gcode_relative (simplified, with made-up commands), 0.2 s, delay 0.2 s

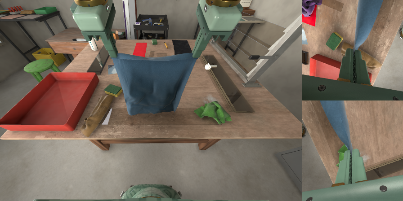R 495 -136 350, 26 0 -97, 97 0 26, 2. L 492 114 351, 27 0 -96, -96 0 -27, 2. Base. Head 0 50. Camera 184 0 493, 64 0 -77, 0 -100 0

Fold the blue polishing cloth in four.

T1 G91 G1 X-21.9 Y-0.1 Z1.4 A0.0 B0.0 C0.0 S0.1
T2 G91 G1 X-21.8 Y0.7 Z1.9 A0.0 B0.0 C0.0 S0.5
